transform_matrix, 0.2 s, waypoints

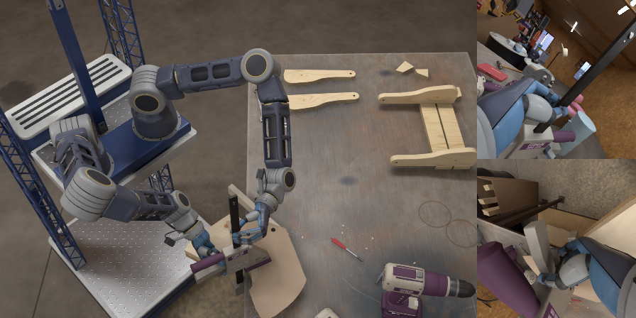R 714 -45 100, 100 9 0, 0 0 -100, 27, tips 15 14 105, 13 69 106, 5 38 53, -9 36 47. L 733 -2 252, -29 -96 0, -96 29 0, 0, tips 13 -31 104, 18 -43 106, 2 -43 104, -11 -44 102. Camera 1280 -451 1460, -47 41 -79, 69 72 -4
right matrix: 0.091 -0.003 0.996 0.714 -0.996 -0.004 0.091 -0.045 0.003 -1.000 -0.003 0.100; gripper: 0.027; thumb: 0.015 0.014 0.105; index: 0.013 0.069 0.106; middle: 0.005 0.038 0.053; ring: -0.009 0.036 0.047
left matrix: -0.003 -0.958 -0.288 0.733 -0.002 0.288 -0.958 -0.002 1.000 -0.002 -0.003 0.252; gripper: 0.000; thumb: 0.013 -0.031 0.104; index: 0.018 -0.043 0.106; middle: 0.002 -0.043 0.104; ring: -0.011 -0.044 0.102

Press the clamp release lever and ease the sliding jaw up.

right matrix: 0.091 -0.002 0.996 0.714 -0.996 -0.005 0.091 -0.045 0.004 -1.000 -0.003 0.099; gripper: 0.012; thumb: 0.016 0.046 0.094; index: 0.018 0.029 0.091; middle: 0.005 0.037 0.053; ring: -0.008 0.036 0.047
left matrix: 0.001 -0.958 -0.288 0.734 -0.002 0.288 -0.958 -0.002 1.000 0.001 -0.002 0.256; thumb: 0.018 -0.065 0.084; index: 0.015 -0.020 0.093; middle: 0.004 -0.033 0.099; ring: -0.010 -0.038 0.100
